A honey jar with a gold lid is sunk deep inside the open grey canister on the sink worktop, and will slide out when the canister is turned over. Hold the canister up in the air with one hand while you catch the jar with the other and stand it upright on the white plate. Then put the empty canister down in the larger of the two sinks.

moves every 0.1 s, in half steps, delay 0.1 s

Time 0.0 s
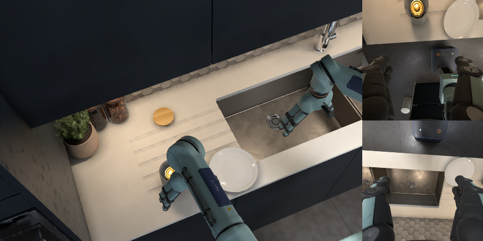C559 R595813431500600500407500463152t500408677i515590678m485590678e660743371 L491810365500600500593500537152t500592677i515409678m485409678e532740287

hold
R491504497501498502500t500504500i500497500m500497500 L497498499t500496500i500504500m500504500
R476508491504494505500t500507500i500493500m500493500 L494498496501498497500t500493500i500508500m500508500
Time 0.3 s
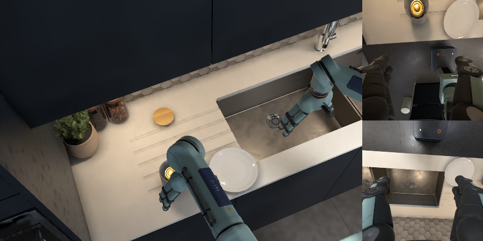C559 R595813431500600500407500463152t500408677i515590678m485590678e660743371 L490810365500600500593500537152t500592677i515410678m485410678e532740287

R456516483509486510500t500510500i500490500m500490500 L487496494504494494500t500490500i500510500m500510500
R435526475514480517500t500510500i500490500m500490500 L480492490506492492500t500490500i500510500m500510500
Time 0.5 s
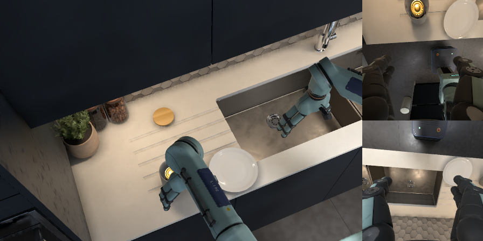C559 R591814430498600502408499460148t500414677i515584679m485584679e660743370 L490810365501600501592499538148t500586677i515416678m485416678e532740287

R419532470515476520500t500509499i500490499m500490499 L477490487507492489500t500491500i500510500m500510500
R410534468516474522500t500507499i500490499m500490499 L475492487507492489500t500493500i500504500m500504500
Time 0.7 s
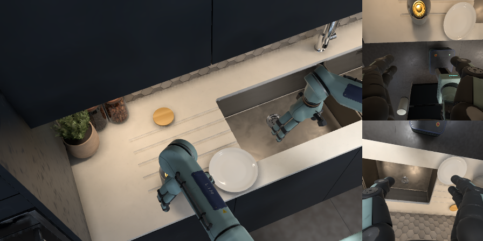C559 R586816428493600506411496454138t500419677i515579679m485579679e660742369 L488809364504600503591496540137t500581677i515421678m485421678e532740286

R407536467516474524500t500506500i500496500m500496500 L473492488507490489500t500495500i500504500m500504500
R407538467518474524500t500506500i500496500m500496500 L475492487506490487500t500502500
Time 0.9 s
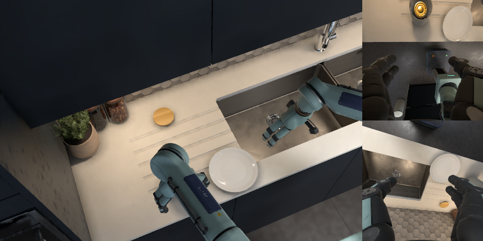C559 R573821424482598511418492443123t500425676i515571678m485571678e660742368 L485808362509599506589490543127t500575677i515426678m485426678e531740286

R407538467518472524500t500499501i500496501m500496501 L475490487506490487500t500491502i500512501m500512501
R407538467517472526500t500509502i500487501m500487501 L475490487507490489500t500501500i500501500m500501500
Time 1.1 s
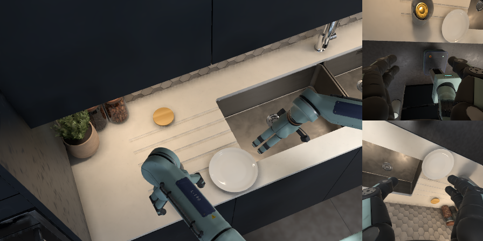C559 R563825421473595516425490435119t500429677i515570678m485570678e658742368 L482807361513599509587484547125t500575677i515428678m485428678e530741286

R407536467517472526500t500499500i500499500m500499500 L475492487509492489500t500499499
R407536467518472524500t500502499 L477490487509492489500
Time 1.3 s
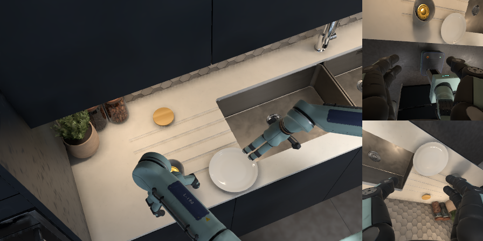C559 R552829418463591518433488427110t500431678i515564679m485564679e656742368 L479806360517598512585479549118t500572678i515432679m485432679e529741287

R405538468518474524500 L475490487507490489500
R405540468517472526500 L473492488507490489500
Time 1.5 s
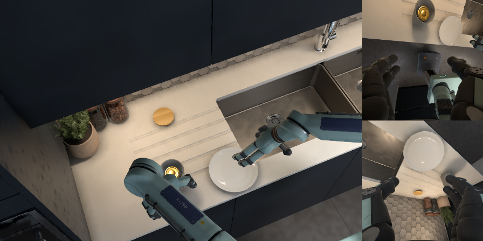C559 R542833414455587520442488420114t500430677i515567678m485567678e653744369 L477805358521597516582474551122t500573677i515429679m485429679e528742287

R408538469517472526500 L475492487506490487500
R408538469518472524500 L477490487506490487500
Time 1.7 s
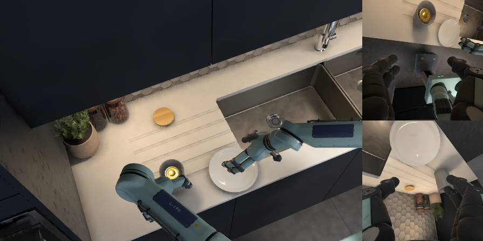C559 R532837411445581520451488414115t500431677i515568678m485568678e649745371 L474804357524595519579469553122t500573677i515429678m485429678e526742288

R406540470518472524500 L474490485507490489500
R406540470516472524500 L472492486507490489500
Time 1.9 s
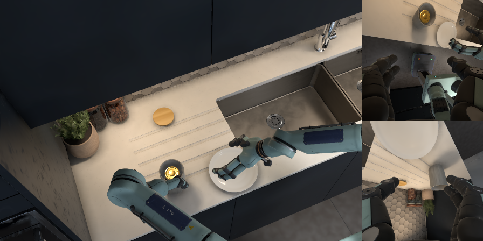C559 R521841408437575519461491408115t500431677i515568678m485568678e643748372 L471803356528593523575464556122t500573677i515429678m485429678e525743289

R411538472516474524500 L475492489507492489500
R416536475516476524500 L477492488507492489500
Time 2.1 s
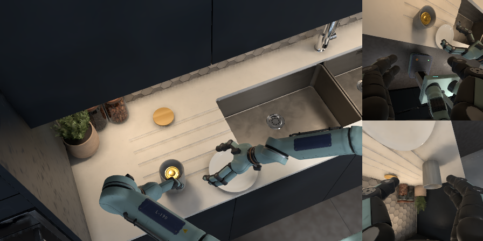C559 R513844405431570517469493405115t500431677i515568678m485568678e637752374 L469802355530592525572461557122t500573677i515429678m485429678e523744289

R430530479514480518500 L482494489506494492500
R449522485511484513500 L487496494504494494500
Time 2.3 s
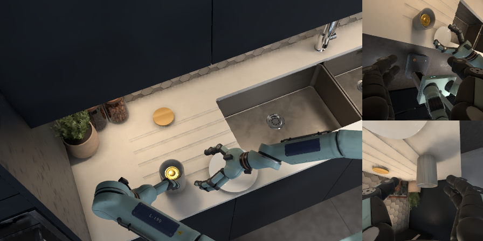C559 R502849402423562514480497402115t500431677i515568678m485568678e630756375 L466801353533590529568456558122t500573677i515429678m485429678e521745290

R472510492505490509500 L494498496503496495500
R491504499 L499498498
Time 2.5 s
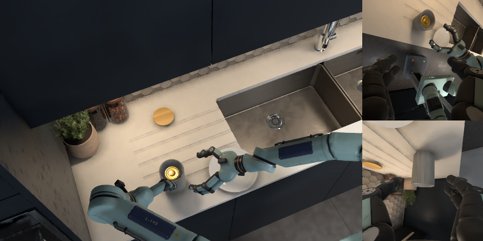C559 R497851400420559512485500401115t500431677i515568678m485568678e625759375 L465801353535588531566453559122t500573677i515429678m485429678e520746290

R498500501501500502500
hold
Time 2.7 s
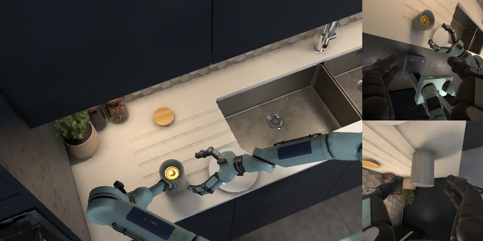C559 R496850400419558511486500401115t500431677i515568678m485568678e624760376 L465801353535588532566453559122t500573677i515429678m485429678e519746290

hold
R500500500 Lt500499500
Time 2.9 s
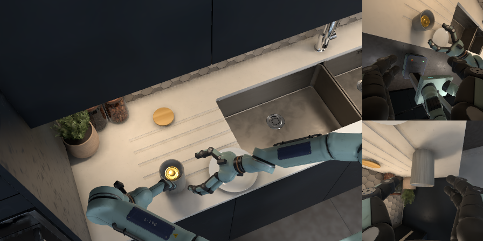C559 R496851400419558512486500401115t500431677i515568678m485568678e624760376 L465801353535588531566453559122t500573677i515429678m485429678e519746291

R490506501 Lt500496500i500503500m500503500
R476516504t500502500i500499500m500499500 Lt500493500i500506500m500506500
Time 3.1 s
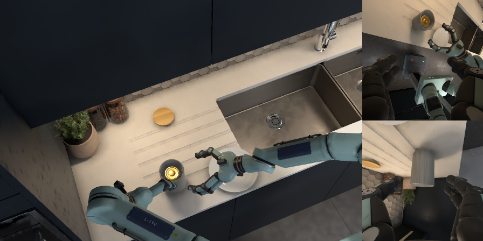C559 R496851400419558512486500401115t500431677i515568678m485568678e624760376 L465801353535588531566453559121t500573677i515429678m485429678e519746291

R459530505t500505500i500496500m500496500 Lt500490500i500509500m500509500
R446540507t500505500 Lt500499500i500501500m500501500
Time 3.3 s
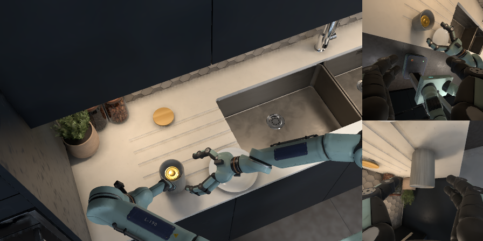C559 R493853401419558512486500401113t500432677i515568678m485568678e622762376 L465801353535588531566453559113t500568677i515432678m485432678e519746290

R435546508i500495500m500495500 Lt500490501i500508501m500508501
R432548510t500502500i500495500m500495500 Lt500503500i500502500m500502500
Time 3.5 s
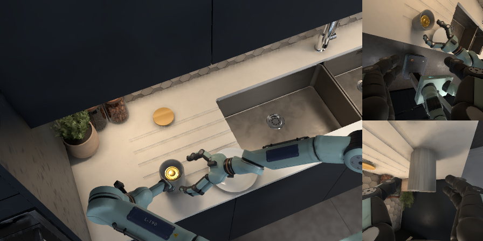C559 R486858401419558512486500401107t500435677i515565678m485565678e617767377 L465801353535588531566453559108t500566677i515435679m485435679e519746290

R438542510i500495500m500495500 Lt500500499i500503499m500503499
R449534506t500502500i500495500m500495500 Lt500502499i500500499m500500499
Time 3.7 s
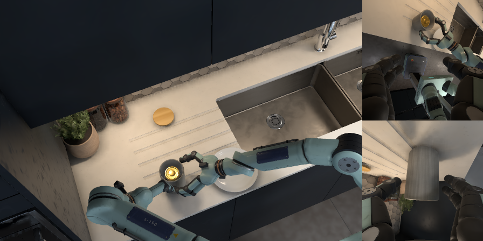C559 R479863402419558511486500401103t500436677i515562678m485562678e610774379 L465801353535588531566453559103t500564677i515438679m485438679e519746290

R468522504t500503500i500495500m500495500 Lt500486500i500510500m500510500
R480514502t500504500i500495500m500495500 Lt500499500i500501500m500501500
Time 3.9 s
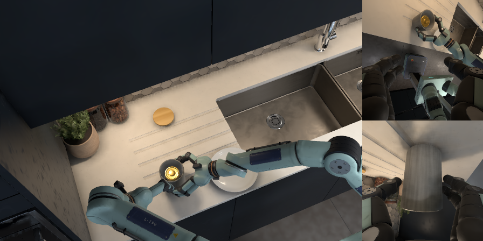C559 R474867403419558512486500401099t500437677i515559678m485559678e606780380 L465801353535588531566453559103t500564676i515439678m485439678e519746290

Rt500504500i500495500m500495500 Lt500501500i500499500m500499500
Rt500504500i500495500m500495500
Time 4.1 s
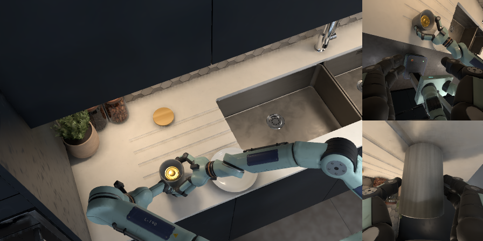C559 R472868403419558512486500401094t500439677i515556678m485556678e604783380 L465801353535588531566453559094t500559677i515442678m485442678e519746290

Rt500503500i500500499m500495500
Rt500503500i500501500m500499500
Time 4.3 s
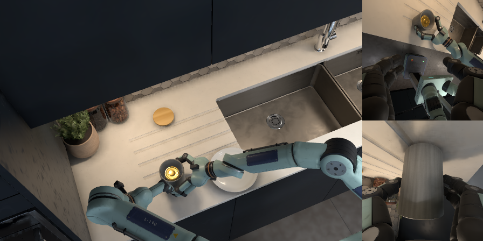C559 R472868403419558512486500401091t500441677i515555678m485554678e604783380 L465801353535588531566453559099t500562677i515440678m485440678e519746290

Rt500510500i500491500m500492500
Rt500522498i500481499m500483498
Rt500532495i500474497m500474496
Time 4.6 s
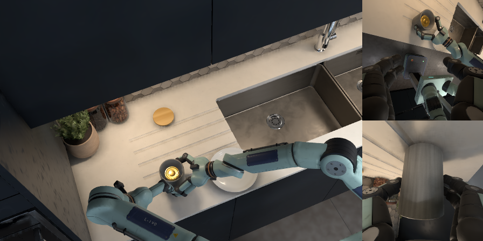C559 R472868403419558512486500401088t500443677i515554678m485553678e604783380 L465801353535588531566453559100t500562677i515440678m485440678e519746290

hold
Rt500533494i500473496m500473496
hold
Rt500533495
R502496499
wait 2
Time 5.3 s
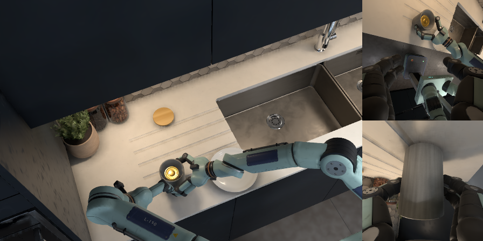C559 R472868403419558512486500401086t500444676i515553678m485552678e604783380 L465801353535588531566453559100t500562677i515440678m485440678e519746291

R503484501502500499500 L502498499503500497500t500496500i500503500m500503500
R505468503503500497500 L500500500508500491500t500493500i500507500m500507500
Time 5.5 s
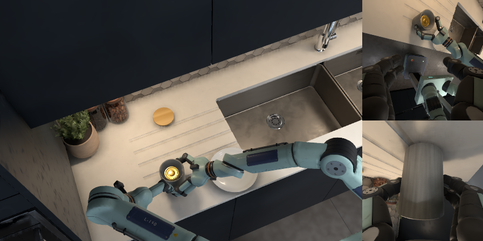C559 R472868403419558512485500401086t500444676i515553678m485552678e604783380 L465801353536588532566452559100t500562677i515440678m485440678e519746291

R511444503508500493500 L499502498516500484500t500490500i500510500m500510500
R521426506515500487500 L499502498520500479500t500490500i500511500m500511500
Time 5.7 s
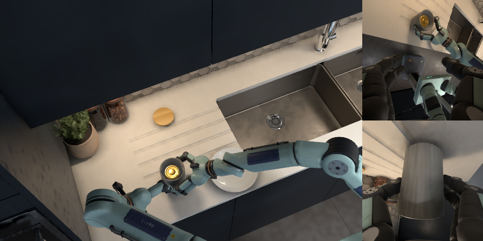C559 R473864404420559513486502401085t500444676i515553678m485551678e605782380 L465801353539585535563447557091t500557677i515444678m485444678e518747291

R526416508520500479500e518448465 L505502503523500474500i500511500m500511500
R531414511523500474500 L513506513527500472500t500494500i500510500m500510500
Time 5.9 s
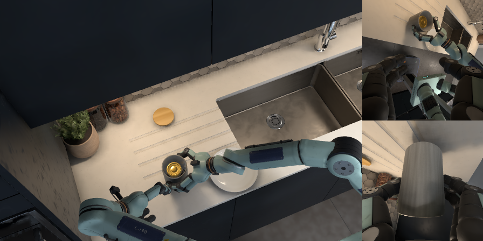C559 R476856405424563517486509401085t500444676i515553678m485551678e607777377 L465801353546578541558438552078t500551677i515451678m485451678e516748291

R533414510525500473500 L524512528526500470500t500496500i500505500m500505500
R534414514527500472500 L536512539526500470500t500495500i500504500m500504500
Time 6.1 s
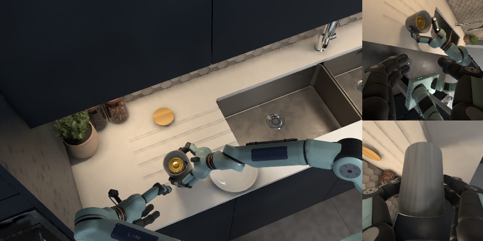C559 R478850406429568521487516402085t500444676i515553678m485551678e609772373 L466801354552571547553430547071t500549677i515455678m485455678e513750291

R537416515528500470500 L543514549527500472500t500495500
R541422516528502470500 L547516552527500472500t500497500
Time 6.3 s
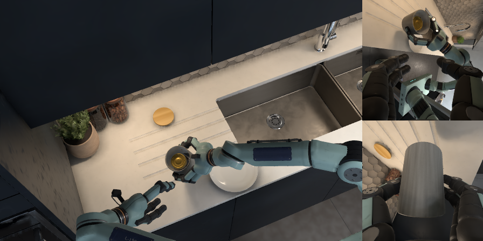C559 R482842407436572527490527404085t500444676i515553678m485551678e610768369 L470802359560560553545420540066t500546677i515457678m485457678e511752292

R548432518527502472500 L547516552524500471500t500490499i500509499m500509499
R556444522526500470500 L547516552525500473500t500498500i500501500m500501500
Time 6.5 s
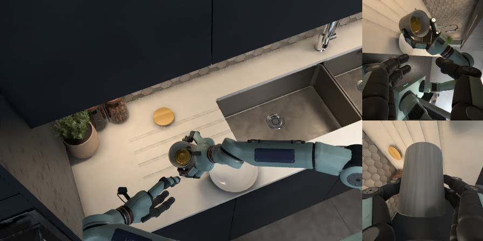C559 R487832410447576536494540408085t500444676i515553678m485551678e610765365 L476804366567544559533410530061t500543677i515459678m485459678e510752292

R564452528526500470500 L547516554527500472500i500499500m500499500
R569458530526502470500 L547516554527498472500t500503500
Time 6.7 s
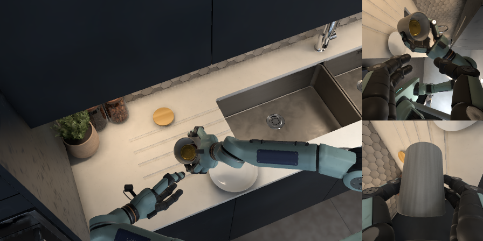C559 R494827412455578543499548412085t500444676i515553678m485551678e611763361 L481806372571531563524405521054t500539676i515462678m485462678e509754294

R571460529528502470500 L547518554524498471500t500502500
R573460529528500470500 L549516553524500471500
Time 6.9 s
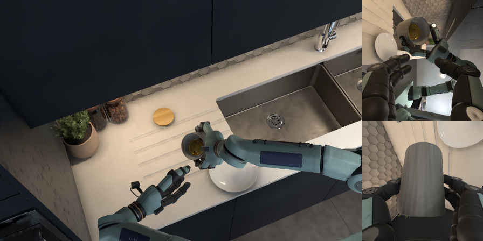C559 R501823416463578551504556417085t500444676i515554678m485551678e612760358 L487807378573517566513402512058t500541676i515460678m485460678e507755296

R573462529528500470500 L549518553527500472500
R573462529528502470500 L550518555527500472500
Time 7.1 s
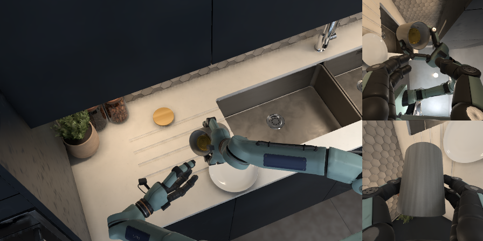C559 R509819419471576558511563423085t500444676i515554678m485551678e614757355 L492809384575503566502400502059t500542676i515460678m485460678e505758298

R571462529528502470500 L548518556526500470500
R571462529528502470500 L547516554524498471500
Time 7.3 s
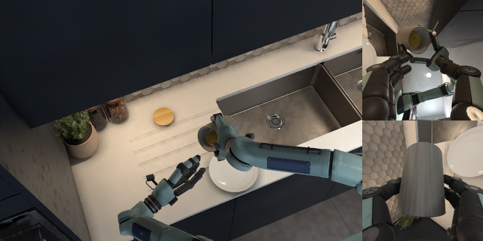C559 R517816422479573566518569430085t500445676i515554678m485551678e616755352 L497810390575488566491401492059t500542676i515460678m485460678e502761302

R573464531528502470500 L549516553525498473500
R573462529526502470500 L551518553525500473500
